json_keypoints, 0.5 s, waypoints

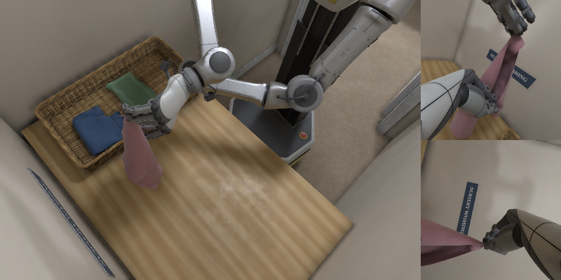R 851 112 441, 72 -59 -37, 69 70 21, 0, tips 18 47 135, 27 55 136, 6 51 135, -11 52 132. L 836 57 272, 80 -37 -47, -42 -91 1, 0, tips 17 -40 136, 26 -53 135, 6 -52 136, -11 -51 131. Base. Camera 967 524 1089, -31 -34 -89, -80 59 6
{"right": {"points": [764.7, 183.4, 484.7, 843.8, 105.2, 438.5, 857.6, 119.1, 442.8], "thumb": [17.8, 46.7, 134.8], "index": [27.2, 55.3, 136.1], "middle": [6.0, 50.9, 135.1], "ring": [-11.3, 51.8, 131.6]}, "left": {"points": [740.3, 101.6, 328.7, 832.3, 48.1, 272.3, 840.6, 66.3, 272.2], "thumb": [16.6, -39.7, 135.7], "index": [25.8, -52.5, 135.1], "middle": [5.7, -52.4, 136.1], "ring": [-11.4, -51.1, 131.5]}, "base": [0.0, 0.0, 0.000]}

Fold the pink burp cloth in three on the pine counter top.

{"right": {"points": [767.5, 177.0, 491.5, 844.0, 103.1, 435.0, 857.6, 117.4, 438.2], "thumb": [19.7, 64.2, 128.0], "index": [22.7, 42.5, 130.9], "middle": [5.7, 45.9, 132.3], "ring": [-11.3, 51.9, 131.4]}, "left": {"points": [740.3, 103.1, 333.4, 832.2, 49.6, 277.0, 840.6, 67.8, 276.9], "thumb": [19.6, -62.7, 127.3], "index": [22.2, -42.0, 130.7], "middle": [5.7, -45.7, 132.1], "ring": [-11.5, -51.8, 131.5]}, "base": [0.1, 0.0, 0.000]}
